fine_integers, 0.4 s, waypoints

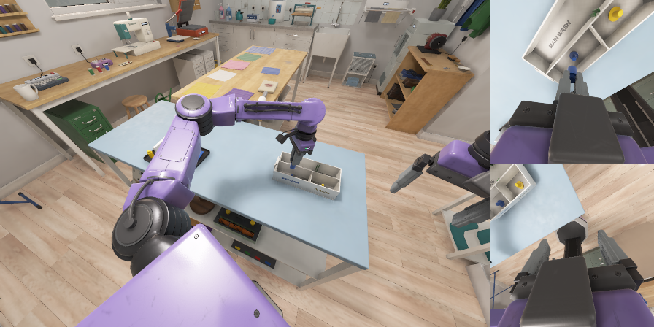R 481 -92 299, 0 0 -100, 0 -100 0, 94. L 558 224 124, -1 0 -100, -60 -80 1, 12. Base. Head 45 48. Camera 107 54 597, 47 47 -75, 70 -71 0
48138,-9217,29925,-31414,18,-1,9400,55815,22393,12415,29806,-9859,-165,1211,0,0,0,7781,8406

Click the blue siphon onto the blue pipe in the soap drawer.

48088,-9144,29924,-31415,20,-2,9400,56065,21662,11756,29779,-9919,-32,9,1,0,2,7776,8405
